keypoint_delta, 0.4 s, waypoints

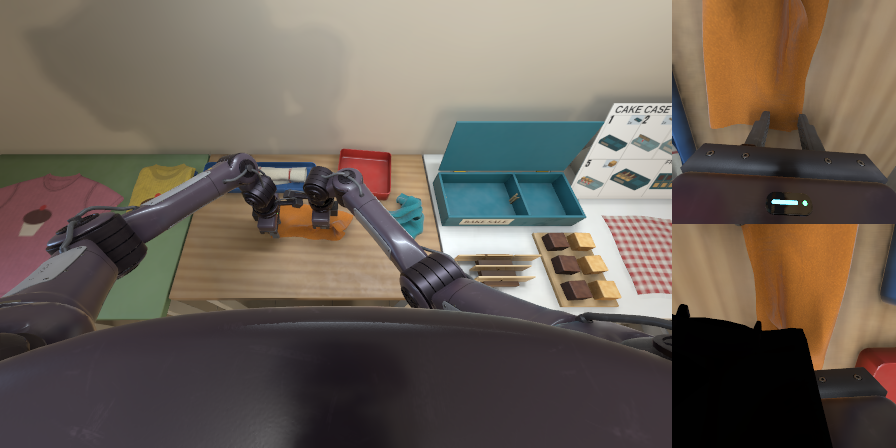R -38 721 380, 0 100 0, 4 0 100, 2. L -189 740 374, 0 100 1, 0 1 -100, 40. Base. Head 0 62. Camera 756, 0 88 47, 100 0 0

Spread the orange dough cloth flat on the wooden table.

R500500500500500496500500505 L500505499500500503500499503 B500500500 E500500
